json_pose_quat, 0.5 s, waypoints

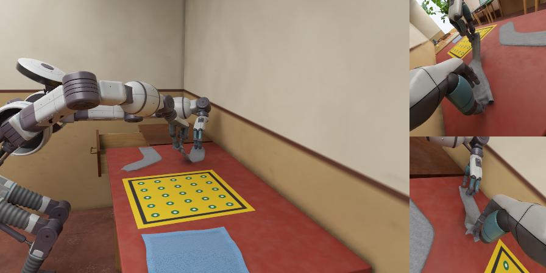R 823 -109 905, 1 0 -100, 83 55 1, 0, tips 22 49 152, 25 69 154, 9 56 78. L 959 119 834, -2 -7 -100, 22 97 -8, 56, tips 21 -20 153, 30 -96 155, 6 -96 154. Base. Camera 655 -1689 1379, 18 95 -26, 98 -18 4
{"right": {"position": [0.823, -0.109, 0.905], "rotation": [0.002, 0.474, 0.881, 0.003], "gripper": 0.000, "thumb": [0.022, 0.049, 0.152], "index": [0.025, 0.069, 0.154], "middle": [0.009, 0.056, 0.078]}, "left": {"position": [0.959, 0.119, 0.834], "rotation": [0.006, -0.114, -0.993, 0.038], "gripper": 0.056, "thumb": [0.021, -0.020, 0.153], "index": [0.030, -0.096, 0.155], "middle": [0.006, -0.096, 0.154]}, "base": [0.000, 0.000, 0.000]}

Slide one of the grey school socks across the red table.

{"right": {"thumb": [0.022, 0.057, 0.149], "index": [0.026, 0.061, 0.151]}, "left": {"position": [0.959, 0.119, 0.820], "rotation": [0.005, -0.112, -0.993, 0.038], "index": [0.029, -0.096, 0.154]}}
